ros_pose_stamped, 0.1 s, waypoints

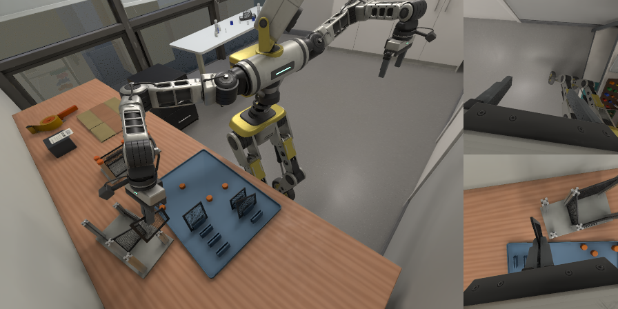R 250 -647 1028, 10 -32 -94, -95 -30 0, 2. L 300 431 1069, 0 0 -100, 0 -100 0, 110. Base. Camera 676 -583 1551, -63 34 -70, 58 80 -13
right_pose: {position: {x: 0.2500, y: -0.6472, z: 1.0279}, orientation: {x: 0.794, y: -0.584, z: 0.137, w: 0.100}}
right_gripper: {position: 0.0022}
left_pose: {position: {x: 0.3001, y: 0.4308, z: 1.0692}, orientation: {x: -1.000, y: -0.001, z: -0.001, w: 0.000}}
left_gripper: {position: 0.1100}
base: {forward: 0.0000, left: 0.0000, turn_left: 0.000}

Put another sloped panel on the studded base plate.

right_pose: {position: {x: 0.2387, y: -0.6931, z: 1.0270}, orientation: {x: 0.803, y: -0.569, z: 0.145, w: 0.100}}
right_gripper: {position: 0.0004}
left_pose: {position: {x: 0.2994, y: 0.4307, z: 1.0692}, orientation: {x: -1.000, y: -0.001, z: 0.000, w: 0.000}}
